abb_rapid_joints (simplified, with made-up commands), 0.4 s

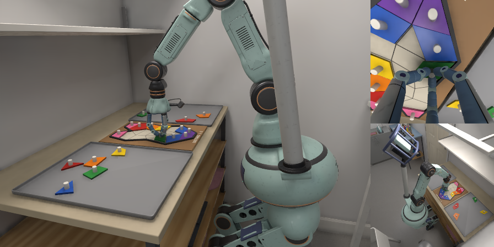R joints -5 8 122 -1 38 -74, 368 34 40, 0 0 -100, 18 98 0, 8, tips 0 -13 145, 10 5 146, -10 6 146. Torso joints 154. Base. Camera -13 917 404, 28 -90 -33, -96 -28 -4
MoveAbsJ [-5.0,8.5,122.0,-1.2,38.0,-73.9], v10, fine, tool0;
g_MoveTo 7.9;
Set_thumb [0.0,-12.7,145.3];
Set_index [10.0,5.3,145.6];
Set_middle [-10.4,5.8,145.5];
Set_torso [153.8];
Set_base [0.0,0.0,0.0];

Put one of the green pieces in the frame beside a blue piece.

MoveAbsJ [-6.1,8.3,123.1,-1.6,37.1,-72.5], v30, fine, tool0;
g_MoveTo 0.0;
Set_thumb [0.0,-1.7,140.3];
Set_index [-3.0,-3.7,137.6];
Set_middle [2.6,-3.2,137.5];
Set_base [0.1,-0.1,0.0];
